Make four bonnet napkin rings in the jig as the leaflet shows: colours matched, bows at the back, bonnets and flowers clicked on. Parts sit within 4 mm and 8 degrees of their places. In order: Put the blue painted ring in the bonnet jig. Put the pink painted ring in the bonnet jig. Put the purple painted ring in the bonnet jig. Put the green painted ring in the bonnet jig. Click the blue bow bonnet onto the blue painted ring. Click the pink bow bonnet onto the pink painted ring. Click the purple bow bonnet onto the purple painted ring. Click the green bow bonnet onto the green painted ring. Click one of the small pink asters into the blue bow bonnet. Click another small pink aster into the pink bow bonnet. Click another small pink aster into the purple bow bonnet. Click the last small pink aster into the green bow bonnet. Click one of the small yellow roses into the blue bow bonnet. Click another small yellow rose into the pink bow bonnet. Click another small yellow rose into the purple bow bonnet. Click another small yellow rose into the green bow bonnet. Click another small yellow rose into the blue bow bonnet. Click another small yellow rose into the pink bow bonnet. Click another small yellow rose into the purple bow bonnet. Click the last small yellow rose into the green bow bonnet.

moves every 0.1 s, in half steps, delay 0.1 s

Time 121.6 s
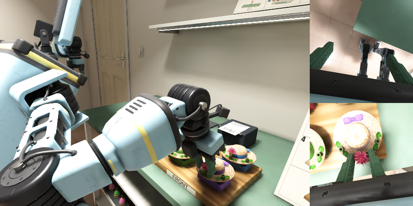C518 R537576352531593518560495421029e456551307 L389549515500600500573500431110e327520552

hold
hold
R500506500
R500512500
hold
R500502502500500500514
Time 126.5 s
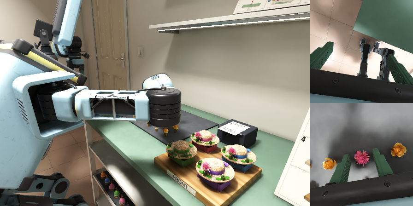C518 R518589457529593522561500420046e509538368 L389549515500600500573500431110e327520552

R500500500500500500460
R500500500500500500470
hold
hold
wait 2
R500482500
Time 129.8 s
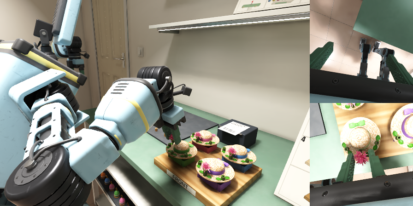C518 R518569378528593523562500422029e460551309 L389549515500600500573500431110e327520552

R498520498
R500518500
R500516500
R500516500e492510497
R500512500
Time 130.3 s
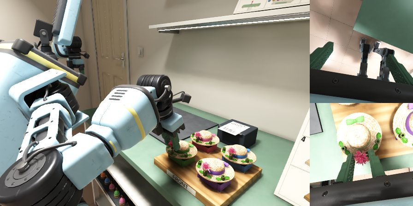C518 R517574377528593523562501422029e458551308 L389549515500600500573500431110e327520552

R500508500
hold
R500500500
hold
hold
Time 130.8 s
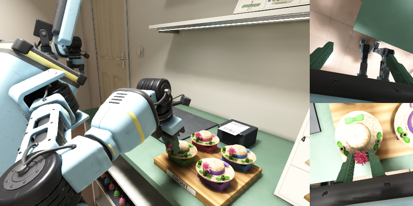C518 R517576377528593523562501422029e457553308 L389549515500600500573500431110e327520552

R502508502
R502516502
R504522503
R504526503
R506526503
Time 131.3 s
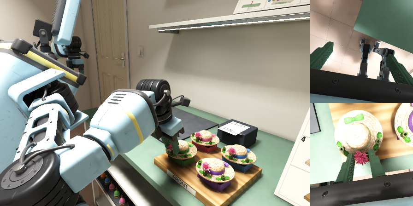C518 R517577377529593523562501422029e456552307 L389549515500600500573500431110e327520552

R508522503
R506514503500500502500
R506504503
R504494503
R502488502e508504503
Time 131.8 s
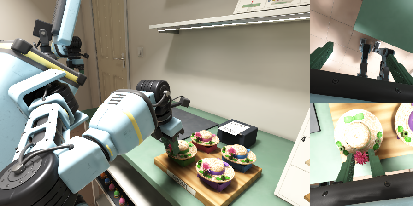C518 R517577377528593524562501422029e456552307 L389549515500600500573500431110e327521552

R502490500 Le496492497
R500494500
hold
hold
R500506500
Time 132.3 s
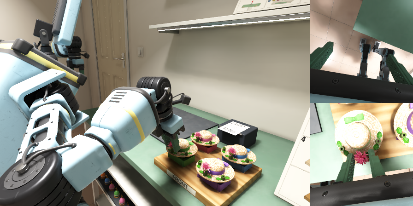C518 R517575377528593524562501422029e457552308 L389549515500600500573500431110e327519552

R500510500
R500508500
R500504500500500500514
hold
hold
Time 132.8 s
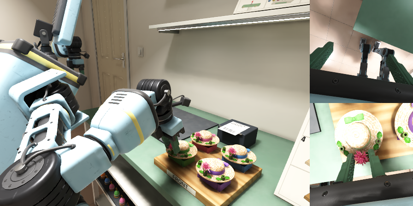C518 R517577377528593524562501422035e456552308 L389549515500600500573500431110e327520552

hold
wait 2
R499476506
R498456516e529494510
R489452543500492502500e548488517
R483460570500484502500e564478528
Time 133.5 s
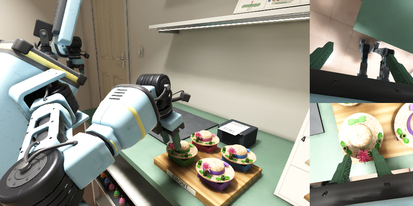C518 R517572379528593524562501422043e459552309 L389549515500600500573500431110e327519552

R479474586498474502500e570474533
R478488588498466502500
R476496587498462502500
R476500589498462502500
R476502589498462502500
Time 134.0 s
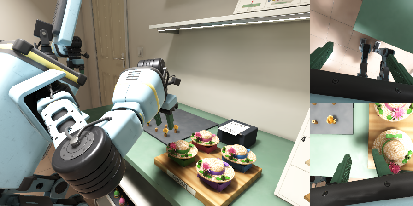C518 R511566400521594528580500440043e477545318 L389549515500600500573500431110e327520552

R476502587498462502500
R476500587498464502500
R478500588498464502500
R476500587498462500500
R477500585498462500500
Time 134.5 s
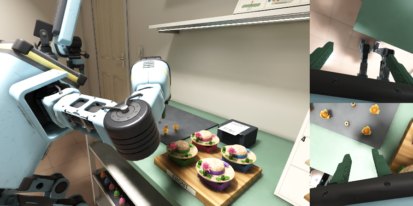C518 R505566424509595530596500471043e493537334 L389549515500600500573500431110e327520552

R477500585498464500500e542472579
R479504586498464500500e538470579
R479510584498462500500
R477520581498464500500
R480540576498474500500
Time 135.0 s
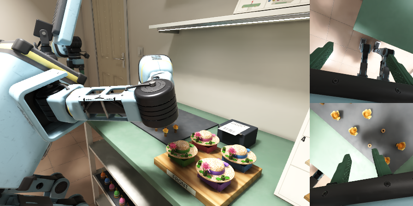C518 R498567447499596528600500506043e505530356 L389549515500600500573500431110e327519552

R484556564500486500500
R490558539500494500500
R496548516
R499526504
R500508500
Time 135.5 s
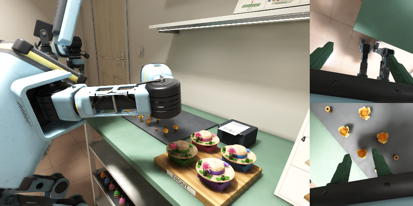C518 R495580461495596526598500520043e509533370 L389549515500600500573500431110e327520552

hold
hold
R500512498
R498526498
R498530498
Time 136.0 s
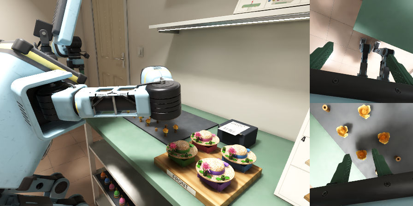C518 R495582461495596527598500520043e509533370 L389549515500600500573500431110e327520552

R500528498e500504498
R500524498e499502496
R500518500e500504498 Le500498500
R500512500
R498508498500500500500
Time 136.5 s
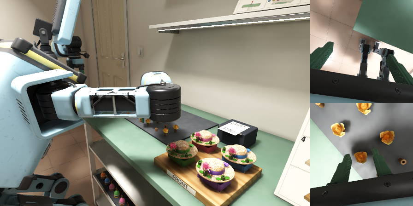C518 R495589461495596527598500520043e509535369 L389550515500600500573500431110e326519552

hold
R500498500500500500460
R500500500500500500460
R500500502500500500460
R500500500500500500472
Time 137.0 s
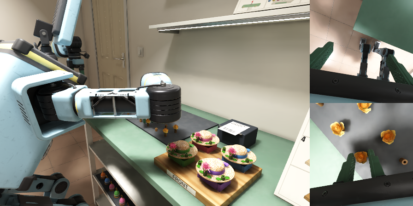C518 R494589461495596527598500520024e509535369 L389549515500600500573500431110e327520552

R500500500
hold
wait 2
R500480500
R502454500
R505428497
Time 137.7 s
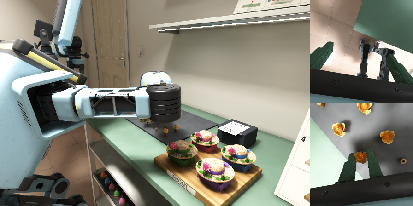C518 R494586461495596527598499520023e509535369 L389549515500600500573500431110e327520552

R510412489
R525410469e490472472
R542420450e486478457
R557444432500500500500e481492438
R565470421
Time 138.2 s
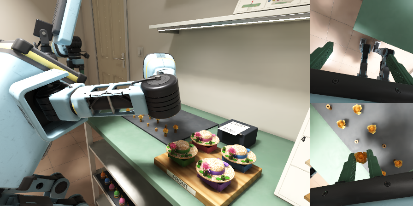C518 R501564453495596527598499520023e507529363 L389549515500600500573500431110e327520552

R570488416
R572496412
R572500412
R572502412
R572502414
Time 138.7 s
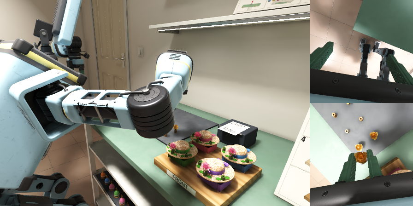C518 R520562429495596528598500520023e501533346 L389549515500600500573500431110e327520552

R570500414500500498500
R570500412
R572502412
R572502412
R570500414
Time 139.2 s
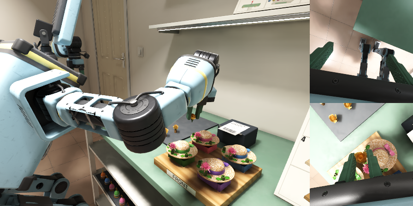C518 R540562406494596528598500520023e495536336 L389549515500600500573500431110e327520552

R570500412498500498500
R572500414
R572502414
R572504414
R570506416e519482531 Le500500498
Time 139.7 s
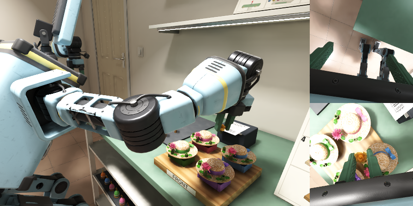C518 R559562383494596528598500521023e495536337 L389549515500600500573500431110e327520552

R564512423
R550518441496500497500
R530526464
R515516484
hold
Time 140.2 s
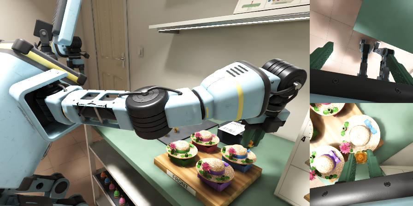C518 R572567367494596528598500521023e500533345 L389549515500600500573500431110e327520552

R502500502
hold
R500502502
R499512504
R501522504498498498500
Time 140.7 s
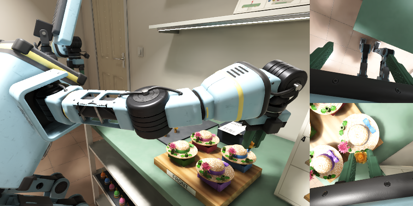C518 R572567367495596527598499521023e501533345 L389549515500600500573500431110e327520552

R501526504
R500524502
R500522500
R500520500
R500518500
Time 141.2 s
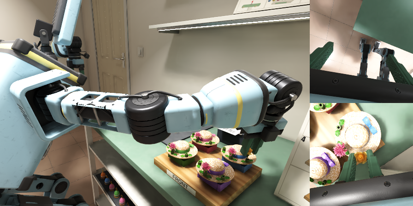C518 R573574368496596526598499522023e500535343 L389549515500600500573500431110e327520552

R500516500
R500516500
R500516500
hold
hold
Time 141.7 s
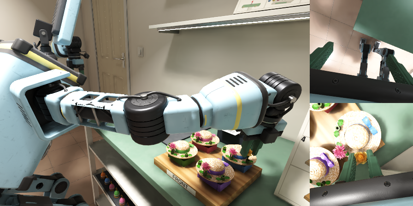C518 R573574368497596527598498522023e499536343 L389549515500600500573500431110e327520552

R500502500
R500490500
R500478500
R500468502
R500468502
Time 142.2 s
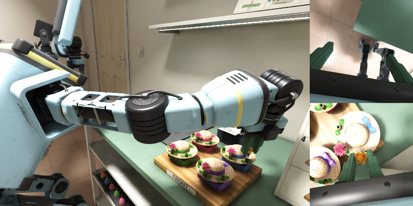C518 R573571368496596527598499522023e500535344 L389549515500600500573500431110e327520552

R500476500
R500486500
hold
hold
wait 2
R498510498502498502500
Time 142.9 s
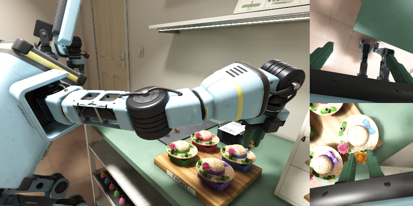C518 R572567368496596527598498522023e501533345 L389549515500600500573500431110e327520552

R499522496504498503500
R499526496504498501500
R498524498
R498522500
R500520500
